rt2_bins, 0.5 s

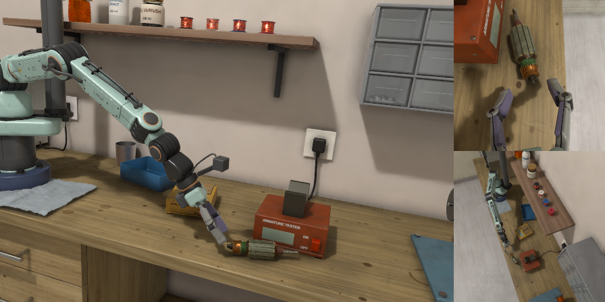R 425 467 44, 30 55 -78, 93 -35 11, 50. Camera 1029 276 378, -92 29 -26, 28 96 8

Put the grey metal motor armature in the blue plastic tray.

0 143 163 116 152 108 115 118
